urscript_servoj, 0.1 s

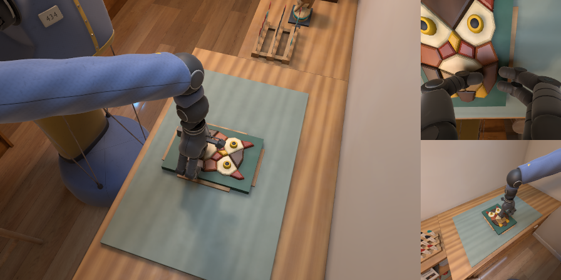R joints 117 32 -125 112 -63 14 -109, 713 -166 44, 0 0 -100, 9 -100 0, 27, tips 0 -26 158, 15 24 161, -15 23 160. Torso joints 609. Base. Camera 980 -578 893, -26 49 -83, 88 47 0
servoj([2.0461, 0.5604, -2.1855, 1.9608, -1.1044, 0.2397, -1.8974])
rq_move(210)
set_thumb([0.000, -0.026, 0.158])
set_index([0.015, 0.024, 0.161])
set_middle([-0.015, 0.023, 0.160])
set_torso([0.609])
set_base([0.000, 0.000, 0.0000])

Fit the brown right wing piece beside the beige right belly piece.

servoj([2.0539, 0.5617, -2.1815, 1.9609, -1.1104, 0.2485, -1.8984])
rq_move(211)
set_index([0.015, 0.024, 0.160])
set_base([0.000, 0.000, 0.0002])
